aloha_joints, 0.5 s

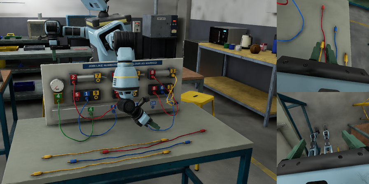R joints 97 35 -78 121 -85 100 -94, 345 -120 326, 0 0 -100, 0 -100 0, 110. L joints -19 103 -62 89 -74 54 -15, -105 675 89, -77 -1 -63, -1 100 0, 18. Torso joints 515. Base. Camera 395 1833 671, -31 -90 -30, -95 32 1
[-0.330, 1.797, -1.074, 1.555, -1.295, 0.945, -0.267, 0.17, 1.696, 0.613, -1.368, 2.109, -1.480, 1.744, -1.639, 1.00, 0.515, 0.000, 0.000, 0.000]

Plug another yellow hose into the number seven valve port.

[-0.341, 1.780, -1.081, 1.543, -1.332, 0.920, -0.271, 0.17, 1.696, 0.612, -1.368, 2.109, -1.479, 1.744, -1.639, 1.00, 0.515, 0.000, 0.000, 0.000]
